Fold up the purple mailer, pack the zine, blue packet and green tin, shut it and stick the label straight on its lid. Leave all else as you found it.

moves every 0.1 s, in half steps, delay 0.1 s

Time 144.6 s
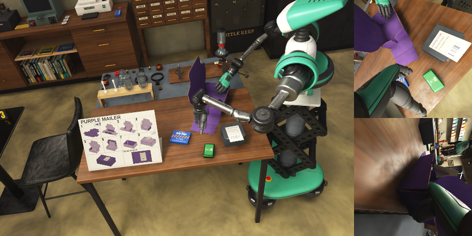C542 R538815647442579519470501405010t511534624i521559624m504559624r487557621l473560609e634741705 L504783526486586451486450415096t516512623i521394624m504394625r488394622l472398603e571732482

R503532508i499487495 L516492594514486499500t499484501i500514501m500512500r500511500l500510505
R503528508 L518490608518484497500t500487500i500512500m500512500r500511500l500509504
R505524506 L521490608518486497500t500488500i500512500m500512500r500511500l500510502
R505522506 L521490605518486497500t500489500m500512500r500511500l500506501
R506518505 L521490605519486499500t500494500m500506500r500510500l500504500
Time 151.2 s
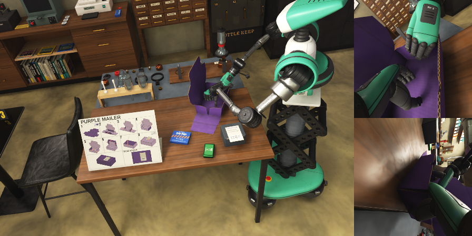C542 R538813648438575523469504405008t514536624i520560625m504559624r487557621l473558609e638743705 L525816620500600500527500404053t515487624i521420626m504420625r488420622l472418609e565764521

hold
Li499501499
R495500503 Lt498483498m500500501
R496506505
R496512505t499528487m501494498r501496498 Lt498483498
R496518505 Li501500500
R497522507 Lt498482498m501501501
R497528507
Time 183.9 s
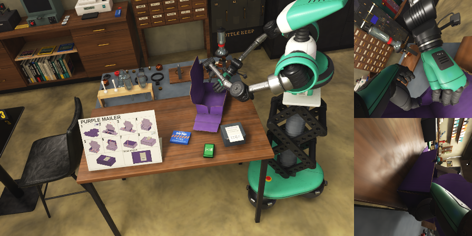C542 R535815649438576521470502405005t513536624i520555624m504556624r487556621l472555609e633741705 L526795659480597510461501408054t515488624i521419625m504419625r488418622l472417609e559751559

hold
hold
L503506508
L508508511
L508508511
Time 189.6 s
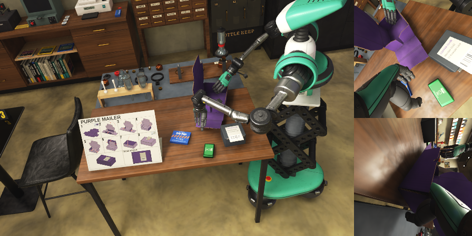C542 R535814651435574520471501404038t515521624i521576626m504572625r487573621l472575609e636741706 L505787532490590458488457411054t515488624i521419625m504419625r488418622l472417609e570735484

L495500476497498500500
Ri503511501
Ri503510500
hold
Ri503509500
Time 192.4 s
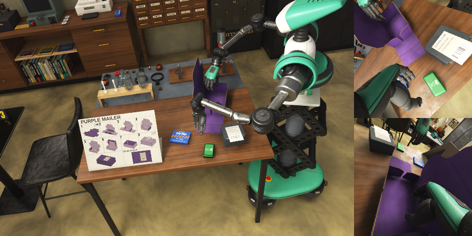C542 R528793628501600501437502422041t515519624i521575626m504575625r487575621l472576609e607722695 L504786526490589456489455411054t515488624i521419625m504419625r488418622l472417609e572733482

R495502476498512501500
hold
R501500502
hold
hold
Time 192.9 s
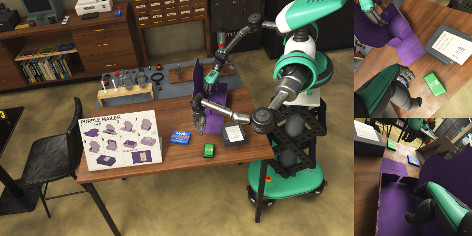C542 R527794621500600501428501431041t515519624i521575626m504575625r487575621l472576609e604720692 L504786526490589456489455411054t515488624i521419625m504419625r488418622l472417609e572733482

Lt510495501i500492500m500498501
Lt536477497i501480498m500483503r499491500l500498499
Lt552454482i503457487m500456497r498476499l497489497
Lt543436464i505450475m500439481r497456491l493478491
Lt508432455i504466480m500451476r496453481l490471484
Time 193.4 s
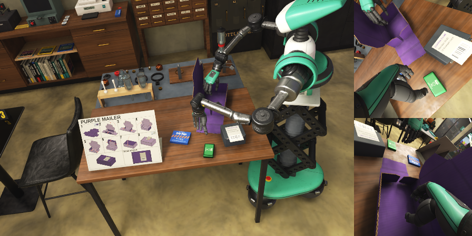C542 R527794621500600500428501431041t515519624i521575626m504575625r487575621l472576609e603720692 L504786526491589456489455411055t551467621i522396622m504398628r487408622l471413608e572733482

Lt485451466l492474482
Lt483474481i501492492m500490491r498485488l495485487
Lt492492495m501496496r499491491l498494494
R501502502 L503502500t497498499l499497496
R503524500 L509528499498496501500t498500502
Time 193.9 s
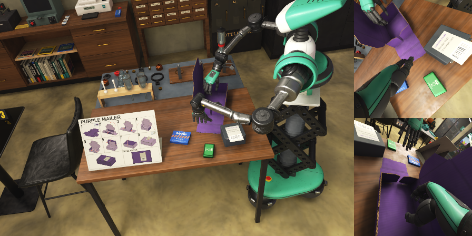C542 R527794621500600500428501431041t515519624i521575626m504575625r487575621l472576609e604720692 L504786526491589456489455411029t557397574i526358598m504347603r483359601l461380588e572733482

R504552499500502500500e494518492 L515560497497490502500t499500500
R506568498e492526489 L519578496496490505500l500499499
R506570498e495530489 L516576496498492504500
R504562499e495530489 L512566499500494503500
R504550499 L504556499
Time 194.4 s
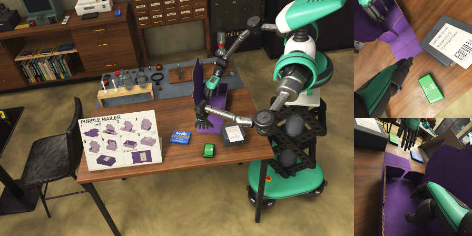C542 R528807621501600500427501432041t515519624i521575626m504575625r487575621l472576609e602726690 L507801525491588453496453412030t556396574i527357597m505347602r482355598l460377585e575736480

R501532502 L503536500
L500514500
hold
R502498499
hold
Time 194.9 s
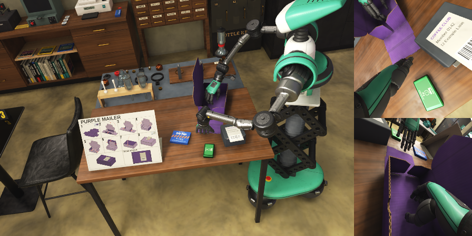C542 R528814621500600500427501432041t515519624i521575626m504575625r487575621l472576609e602729688 L508809525491588453497453412030t556396574i527357597m505347602r482355598l460377585e575738481

hold
hold
L502498499
hold
L502498499
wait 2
L500502500
L500506500
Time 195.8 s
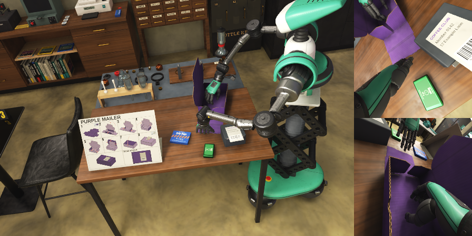C542 R528814621500600500427501432041t515519624i521575626m504575625r487575621l472576609e602729688 L508808525491588453497453412030t556396574i527357597m505347602r482355598l460377585e575738480

L501510502
L501510502
L500510500
L502512499
L500498500m499500500
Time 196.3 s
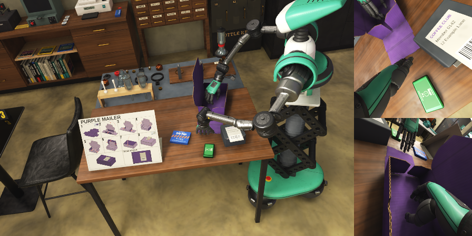C542 R528814621500600500427501432041t515519624i521575626m504575625r487575621l472576609e602729688 L508811525491588454498453412030t556396574i527357597m505346602r482355598l460377585e575739481

hold
L500498500
hold
hold
hold
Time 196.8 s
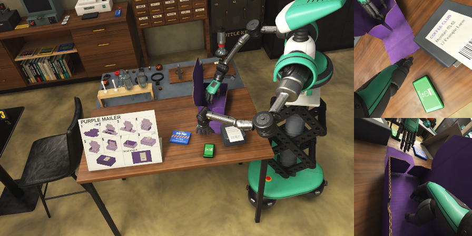C542 R528814621500600500427501432041t515519624i521575626m504575625r487575621l472576609e602729688 L508810525491588454497453412030t556396574i527357597m504346602r482355598l460377585e575739481

hold
R500504500
R500510500 Lm501501501
R500514500
R500514500
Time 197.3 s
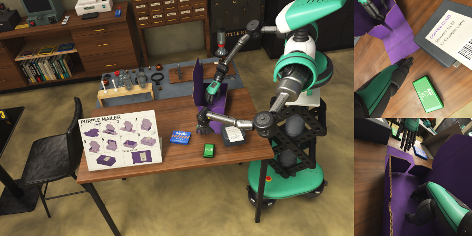C542 R528815621501600500427501432041t515519624i521575626m504575625r487575621l472576609e602730688 L508810525491588453497453412030t556396574i527357597m504346602r482355598l460377585e575739481

R501516502
R501520502i500501500
R502520503
Rt500501500
Ri500503500
hold
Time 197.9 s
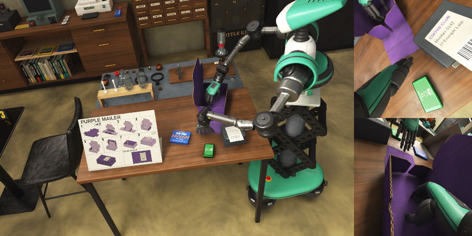C542 R528816620500600500427500432040t515518624i521573625m504575625r487575621l472576609e602731688 L508810525491588453498453412030t556396574i527357597m505347602r482355598l460377585e575739481

Rt501502500
R505524504t501501500m501501501 L499502508499500498500
R504526502t501505500i500499501m501499501 L498502518
R505530504t501510499i500497500m500498500 L500502524
R505532504t501513498i500495500m500498500 L501504526500500500500m500499500
R505534504t501512499i500497500 L500510517507500500500
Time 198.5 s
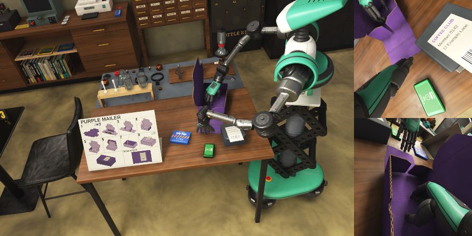C542 R528816620499600500427500432040t515518624i521572625m504574625r487575621l472576609e601731687 L509810528492588453498453412028t556396574i527357597m504351606r482355598l460377585e574740482

R505536504t501510499 L500520507518500497500m500496496
Rt501507499i500499500 L499530498529500496500m500493493
Rt501505499i500500501 L498536497539502496500m501492491
Rt501504500i500501500m500501500 L498538497545502497500m501490489
Rt501503500 L499536498545500497500m501488486
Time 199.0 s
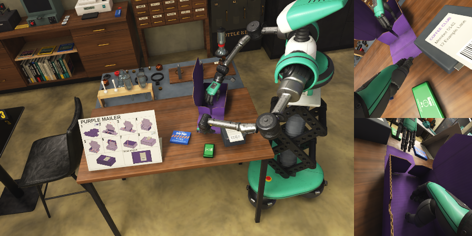C542 R527816620499600500427499432038t514519624i521571625m504572625r487575621l472576609e601731687 L509815528492597477497476403025t556396574i527357597m503356613r482355598l460377585e577739479

L498528504540500498500m502487485
Rt501505500 L496516508533500498500m502488485
Rt501507500i500499501m500500501 L497502512526500499500m502487484
Rt501509500 L498492514519500499500m501487483
L499482516i500502503m501488484
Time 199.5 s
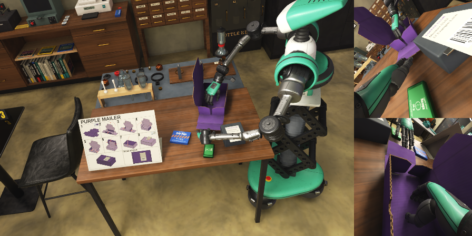C542 R527816620500600500427500432038t514519624i521571624m504573625r487575621l472576609e601731687 L509819529494599508498508400029t556396574i527355595m505350607r482355598l460377585e581743479

Rt501507499 L498476518503502500500m501490485
Rt501505499i500501500 L500474520i500504505m501491485
Rt501504500m500501500 L502476523i501503504m500491485
Rt501503500 L508476539507500500500i501504505m500491485
L516474553517500500500i501505506m500492485
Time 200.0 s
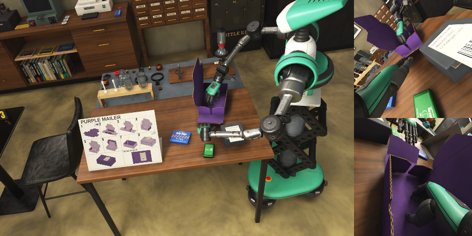C542 R527816620499600500427500432038t514519624i521571624m504573625r487575621l472576609e601731687 L510812533494599512498512401032t556396574i526352592m505346602r482355598l460377585e582741477

Rt501504500 L523470560520502500500i501507508
Rt501506500m500500501 L523464560517502500500i500506506m501494487e507484490
Ri500500501 L523462560514500499500i499500500m502499496
Rt501506500 L523466560513500498500i500498498m502500500
L524476564513500498500m501501503
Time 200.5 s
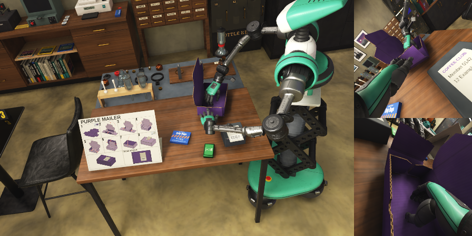C542 R527816620499600500427500432038t514519624i521571625m504573625r487575621l472576609e601731687 L516803549494596527498527404033t556396574i527358598m504340589r482355598l460377585e584738475

Rt501504500 L522482565512500499500i500499499m501501503
R505538506i500501500m500501500 L513490545507502500500m501502504
Rt501503500 Lm501502504
Rt501502500i500502500 L495502503m501502504
Rt501503500i500501501 Lm501502504
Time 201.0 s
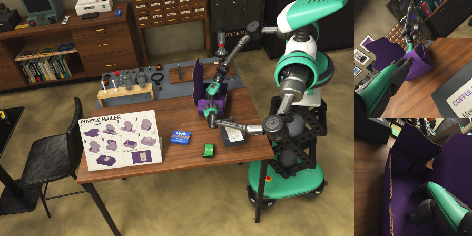C542 R527816620500600500427500432038t515519624i521571624m504573624r487575621l472576609e601731687 L521800560494594534497534406033t556396574i527356597m505342594r482355598l460377585e584740475

Rt501506500i500500501m500500501 L497504502500500500500m501502504
Rt501508500i500499501 Lm500504505
Rt501509499 Lt502501501i500501502m499502503
Lt517516510i498508509m499506507r500502502
Lt522544528i496522519m499516514r502510509l502503503
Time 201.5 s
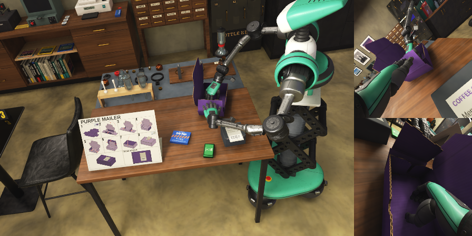C542 R527816620499600500427499432038t515519624i521571625m504572625r487575621l472576609e601731687 L521800560494594534497534406033t561400577i526359600m504345600r482356598l460377585e584740475

Lt502573543i495531522m500530520r503518515l505508509
Lt461589541i497523515m500540519r504525517l509514514
Lt441574522m500530512r503527514l509515513
Lt457543505i499509504m500519505l506510508
Lt482520497m500509502r501510504l503504503
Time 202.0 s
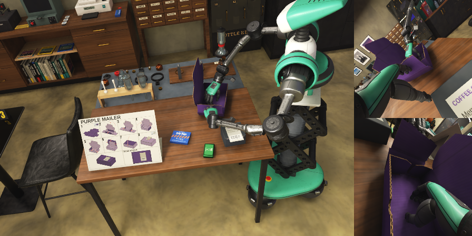C542 R527816620499600500427499432038t515519624i521571625m504572625r487575621l472576609e601731687 L521800560494594534497534406096t530500626i522389622m504389624r487387619l470392600e584740475

Lt491507497i500505502m500503500l501502501
Lt493503499i500501501
Rt501507500i500501500 Lm500498500
Rt501505500
Rt501504500m500501500
